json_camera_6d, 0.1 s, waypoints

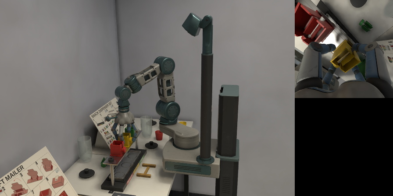R -122 225 1604, 4 96 27, 27 -27 93, 72, tips 0 -46 158, 47 0 159, 0 45 158, -46 0 158. Base. Camera 851, -4 -96 -28
{"arm": {"position": [-0.122, 0.225, 1.604], "rotation": [-0.963, -0.037, 0.266, 0.266, -0.270, 0.925], "gripper": 0.072, "thumb": [0.000, -0.046, 0.158], "index": [0.047, 0.000, 0.159], "middle": [0.000, 0.045, 0.158], "ring": [-0.046, 0.000, 0.158]}, "base": [0.000, 0.000, 0.000]}

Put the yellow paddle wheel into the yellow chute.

{"arm": {"position": [-0.122, 0.232, 1.606], "rotation": [-0.963, -0.039, 0.265, 0.266, -0.268, 0.926], "gripper": 0.071, "thumb": [0.000, -0.045, 0.158], "index": [0.041, 0.000, 0.157], "middle": [0.000, 0.044, 0.158], "ring": [-0.038, 0.000, 0.157]}, "base": [0.000, 0.000, -0.001]}
